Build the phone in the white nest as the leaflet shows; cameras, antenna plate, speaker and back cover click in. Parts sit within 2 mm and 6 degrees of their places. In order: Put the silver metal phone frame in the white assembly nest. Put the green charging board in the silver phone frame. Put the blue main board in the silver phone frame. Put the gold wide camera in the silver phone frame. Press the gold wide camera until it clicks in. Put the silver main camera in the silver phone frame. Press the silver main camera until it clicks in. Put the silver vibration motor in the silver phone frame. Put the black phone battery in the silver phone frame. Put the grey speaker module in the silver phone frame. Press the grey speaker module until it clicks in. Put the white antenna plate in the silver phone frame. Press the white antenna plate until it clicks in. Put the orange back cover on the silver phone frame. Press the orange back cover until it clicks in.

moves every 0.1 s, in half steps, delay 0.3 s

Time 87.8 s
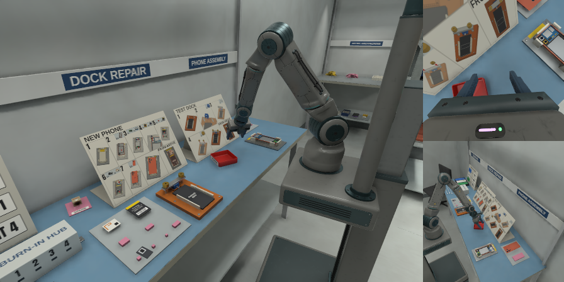C524 R526625543486585550596500527072e553503465

R399500435501486502500
R402498433504486502500
R404500429504486502500e479528444
R406498425504486502500
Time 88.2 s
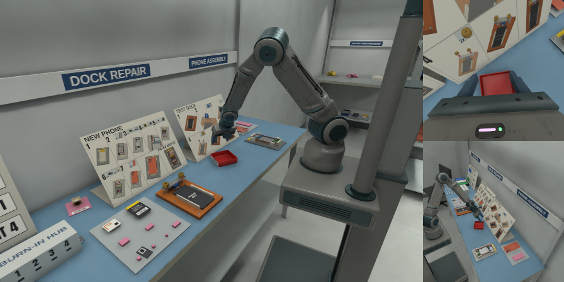C524 R505625531480584550593500536072e548507455

R409500423501486502500
R411500419501486502500
R414500416502486503500
R418500411504484502500
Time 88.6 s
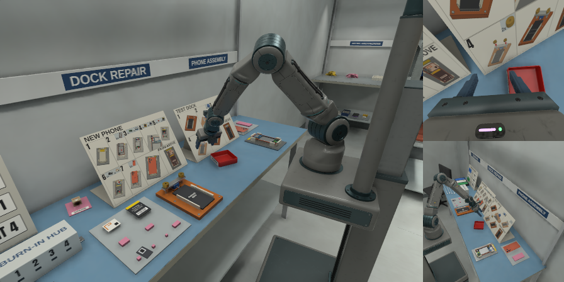C524 R485624516475583550589500545072e544512445

R421500409504484502500
R425500406502486503500e492530451
R426500405502486503500e492532451
R430498400502484503500e494532455
